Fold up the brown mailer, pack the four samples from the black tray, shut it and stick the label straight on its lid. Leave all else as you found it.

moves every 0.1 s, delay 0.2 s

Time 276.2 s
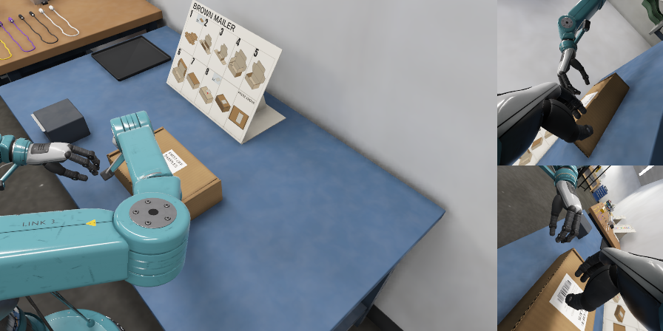C547 R431666404515598514437499577036t515521624i522573625m504572625e465605315 L396676406557582507419558490024t515473625i522434625m504433625e291630440

R514489476502512504500t500492500i500508500m500509500 L495485516499500504500t500509500i499491500m500492500
R521485465502517505500t500486500i500513500m500514500 L493478523499501506500t500514500i500486500m500487500
R525482458502520506500t500483500i499516500m500516500 L491475526499501507500t500516500i500484500m500484500
R527480455503522507500t500482500i499517500m500517500 L490473530500500507500t500517500i500483500m500483500
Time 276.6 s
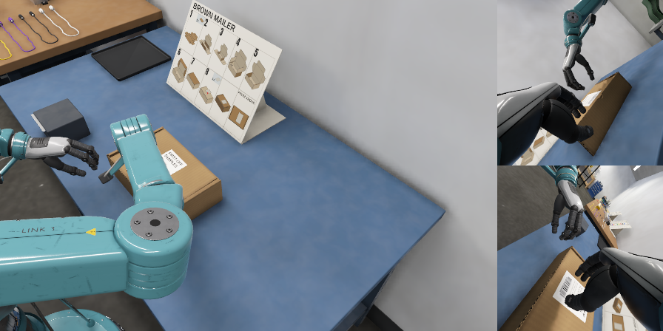C547 R436662396513598514449495586052t515513624i522581625m504581625e468604303 L394671412553585506416553489040t515481625i521425625m504425625e288623444

R527480455503523507500 L490472531499500507500t500518500i500483500m500483500
R527481455503523507500e493485441 L491472531499501507500t500513500i500488500m500487500
R527481455502522507500 L491472530499501507500m500493500
R526482458502521507500 L491475527499500507500
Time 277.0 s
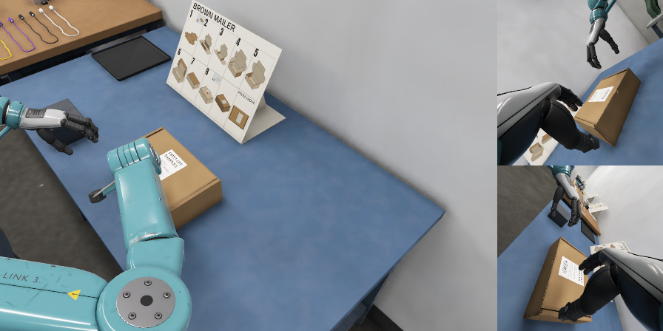C547 R447654377508599515481487597087t515496624i521598626m504598625e467600277 L390659425544590505411544490083t515502625i521404626m504404625e283607448

R523484462502519506500 L492478523499500506500
R518487469502515505500 L494481519499500505500
R513490477501511504500 L495486515499500504500
R508495488500506502500 L497492509
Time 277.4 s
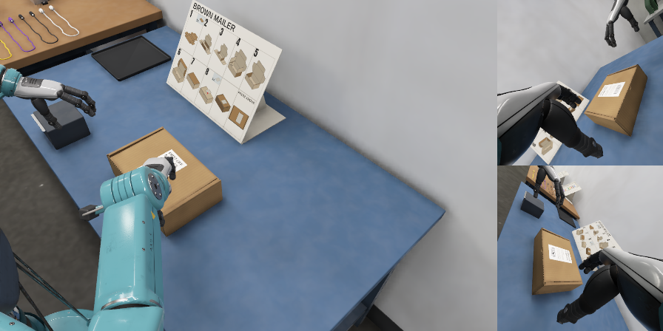C547 R457647361503598517509483598087t515495624i521598626m504598625e460593258 L386650435536593504407536490087t515504625i521402625m504402625e278596449

hold
R501500500
hold
hold
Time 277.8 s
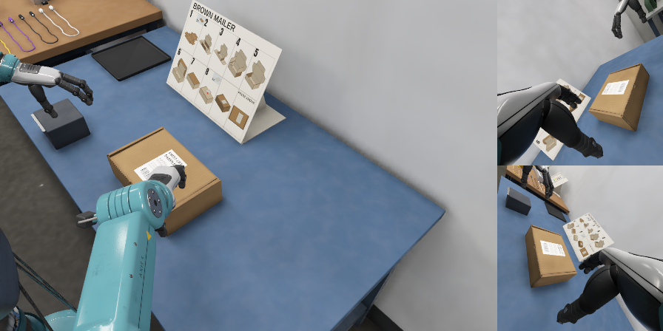C547 R459645358502598517514483597087t515495624i521598626m504598625e458592254 L385648437534594504407534490087t515504625i521402625m504402625e277594449

hold
hold
hold
hold
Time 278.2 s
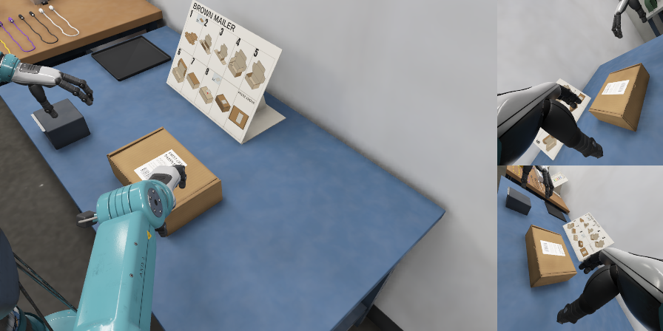C547 R459645358502599517514483597087t515495624i521598626m504598625e458592254 L385648437534594504407534489087t515504625i521402625m504402625e277594449

hold
hold
hold
hold
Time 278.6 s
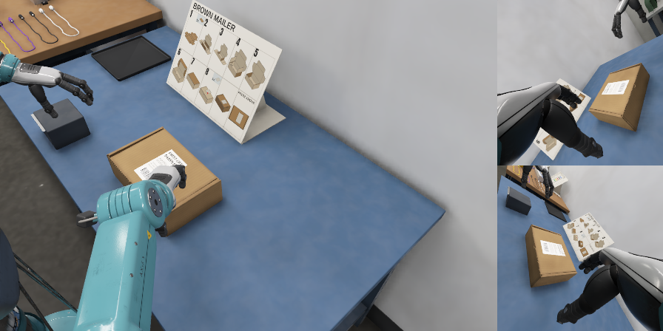C547 R459645358502599517514483597087t515495624i521598626m504598625e458592254 L385648437534594504407534489087t515504625i521402625m504402625e277594449

done
